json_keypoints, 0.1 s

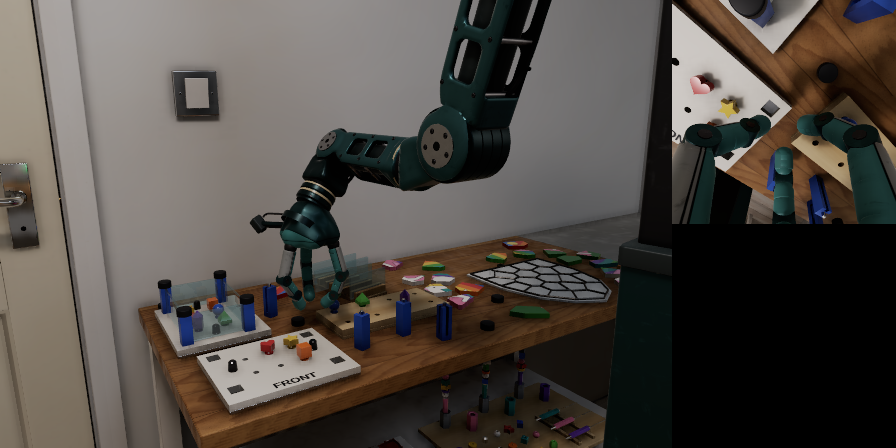R 436 49 75, -1 1 -100, 7 -100 -1, 30, tips 0 -24 152, 20 12 152, -20 12 152. Base. Camera -234 516 381, 77 -60 -22, -62 -78 -3
{"arm": {"points": [436.6, 47.5, 194.9, 434.2, 73.7, 75.1, 437.6, 23.5, 74.6], "thumb": [0.0, -23.5, 152.5], "index": [20.3, 11.7, 152.4], "middle": [-20.3, 11.7, 152.4]}, "base": [0.0, 0.0, 0.000]}

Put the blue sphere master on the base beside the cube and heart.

{"arm": {"points": [451.7, 15.2, 194.8, 458.9, 40.0, 74.9, 444.5, -8.4, 74.7], "thumb": [0.0, -23.6, 152.5], "index": [20.3, 11.9, 152.4], "middle": [-20.0, 11.7, 152.4]}}
